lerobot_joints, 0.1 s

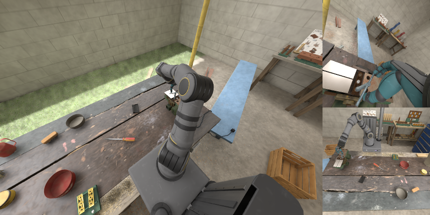R joints 69 30 47 96 -61 76 116, 380 -325 1034, 2 1 -100, -48 -88 -2, 52, tips 13 7 105, 20 72 105, 6 72 105. Torso joints 594. Base. Head -38 52. Camera -1 111 1560, 49 -39 -78, -62 -78 0
{"j1.pos": 69.4, "j2.pos": 30.4, "j3.pos": 46.8, "j4.pos": 95.6, "j5.pos": -60.5, "j6.pos": 76.1, "j7.pos": 115.9, "grip.pos": 65, "thumb_x.pos": 12.8, "thumb_y.pos": 6.5, "thumb_z.pos": 104.6, "index_x.pos": 20.3, "index_y.pos": 71.6, "index_z.pos": 105.5, "middle_x.pos": 5.6, "middle_y.pos": 71.6, "middle_z.pos": 105.4, "t1.pos": 593.8, "forward.pos": 0.0, "left.pos": 0.0, "turn_left.pos": 0.0, "pan.pos": -38.3, "tilt.pos": 51.5}

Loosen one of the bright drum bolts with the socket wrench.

{"j1.pos": 55.9, "j2.pos": 46.1, "j3.pos": 38.0, "j4.pos": 69.5, "j5.pos": -50.2, "j6.pos": 102.8, "j7.pos": 142.9, "grip.pos": 65, "thumb_x.pos": 12.8, "thumb_y.pos": 7.0, "thumb_z.pos": 104.6, "index_x.pos": 20.3, "index_y.pos": 71.2, "index_z.pos": 105.5, "middle_x.pos": 5.6, "middle_y.pos": 71.0, "middle_z.pos": 105.4, "t1.pos": 594.0, "forward.pos": 0.1, "left.pos": 0.0, "turn_left.pos": 0.0, "pan.pos": -38.2, "tilt.pos": 51.5}
